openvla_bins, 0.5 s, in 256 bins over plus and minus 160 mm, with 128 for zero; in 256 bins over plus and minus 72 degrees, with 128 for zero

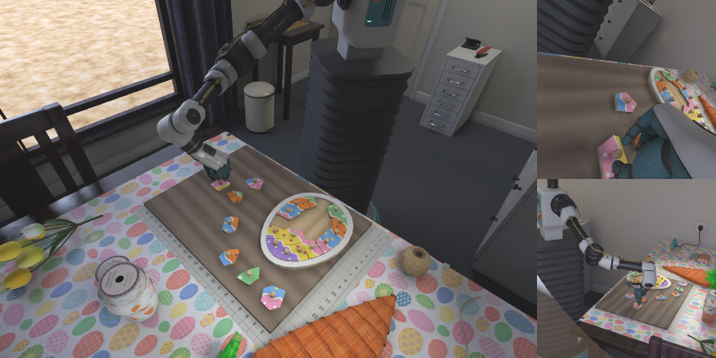R -161 -5 997, 0 74 67, 100 6 -7, 11, tips 15 28 125, 15 65 126, 6 43 74, -10 41 66, -21 39 59. Base. Camera 723, 0 -74 -67

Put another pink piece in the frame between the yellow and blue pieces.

128 135 134 128 128 128 0 128 135 128 129 121 128 128 128 129 128 128 129 128 128 129 128 128 128
